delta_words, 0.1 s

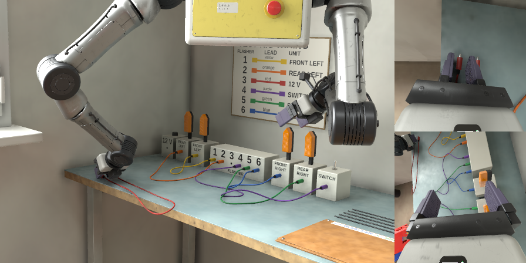R 292 229 1591, -59 61 53, 72 12 68, 94. L -301 433 1706, -49 56 67, 81 0 59, 27. Base. Camera 456, 0 17 99, 100 -2 0

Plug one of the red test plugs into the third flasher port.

R right 0 L right 0 tipaway 0 close 27 B500500500
